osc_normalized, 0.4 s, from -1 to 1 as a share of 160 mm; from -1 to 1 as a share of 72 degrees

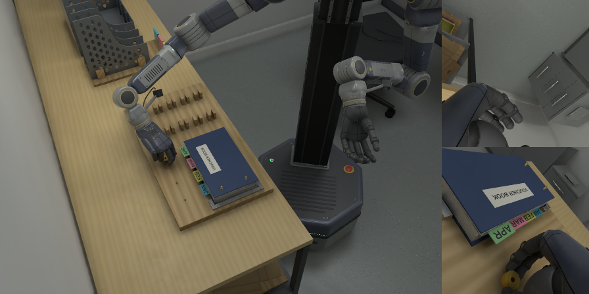R 418 -504 799, 0 0 -100, 50 87 0, 17, tips 15 31 124, 23 64 125, 6 63 125, -10 40 59, -21 40 54. L 460 102 980, 94 34 2, -4 6 100, 30, tips 15 -24 124, 21 -69 126, 4 -69 125, -13 -70 122, -28 -72 109. Base. Camera 1238 -129 1843, -64 -15 -75, -18 98 -3

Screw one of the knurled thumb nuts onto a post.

[0.007, 0.025, 0.335, 0.001, 0.001, 0.081, 0.94, 0.000, 0.000, 0.000, 0.000, 0.000, 0.000, 0.000, 0.000, 0.000, 0.001, 0.005, -0.010, -0.002, 0.006, -0.015, 0.000, 0.000, 0.000, 0.000, 0.000, 0.000, 0.38, 0.000, 0.000, 0.000, 0.000, 0.000, 0.000, 0.000, 0.000, 0.000, 0.000, 0.000, 0.000, 0.000, 0.000, 0.000, 0.000, 0.000, 0.000]
